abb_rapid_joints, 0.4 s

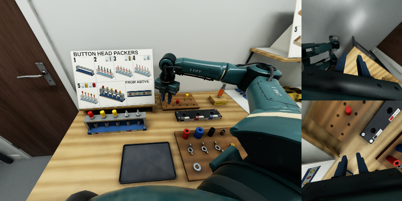R joints 87 64 -85 103 -96 94 -77, 457 -346 122, 3 -9 -100, -91 -42 1, 26. L joints 144 77 -124 125 -71 99 -44, 329 330 238, 1 1 -100, 100 0 1, 29. Torso joints 372. Base. Head -30 39. Camera 103 -43 491, 67 -39 -63, -51 -86 0
T_ROB_R: MoveAbsJ [86.7,64.0,-85.4,102.7,-96.2,93.6,-76.7], vmax, fine, tool0;
T_ROB_R: g_MoveTo 26.4;
T_ROB_L: MoveAbsJ [143.7,77.0,-123.7,124.7,-70.6,99.4,-44.3], vmax, fine, tool0;
T_ROB_L: g_MoveTo 29.4;
Set_torso [372.1];
Set_base [0.0,0.0,0.0];
Set_head [-30.4,39.0];

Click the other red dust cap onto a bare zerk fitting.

T_ROB_R: MoveAbsJ [82.8,66.3,-84.6,81.6,-94.4,88.9,-95.9], vmax, fine, tool0;
T_ROB_L: MoveAbsJ [143.7,76.9,-123.7,124.7,-70.7,99.4,-44.3], vmax, fine, tool0;
Set_base [0.1,0.0,0.0];
